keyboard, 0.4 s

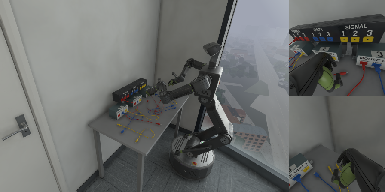R 325 712 1695, -63 77 11, 18 0 98, 11, tips 17 29 106, 18 65 108, 7 44 74, -10 40 66, -22 39 60. L 103 764 1504, -4 91 41, 100 0 8, 11, tips 18 -28 107, 18 -66 108, 7 -43 74, -10 -40 66, -21 -39 60. Base. Camera 1609, 2 46 89, 100 -5 0

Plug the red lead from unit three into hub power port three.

R> x1 L> f48 w1
